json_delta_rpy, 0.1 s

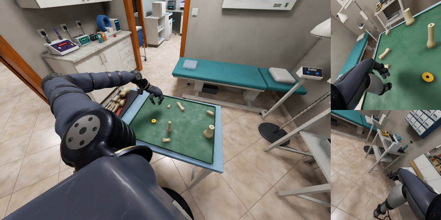R 383 -492 285, 0 0 -100, 99 -17 0, 96, tips 15 -12 123, 21 106 124, 4 106 125, -13 107 122, -28 104 102. L 396 516 74, -1 0 -100, -88 48 1, 17, tips 15 -31 125, 24 -63 126, 7 -63 125, -10 -40 66, -21 -39 60. Base. Head 51 48. Camera 100 61 591, 43 52 -74, 77 -63 0

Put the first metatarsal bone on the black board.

{"left": {"position": {"x": 21.8, "y": -14.0, "z": -0.5}, "rotation": {"roll": 0.0, "pitch": -0.2, "yaw": 2.1}}}
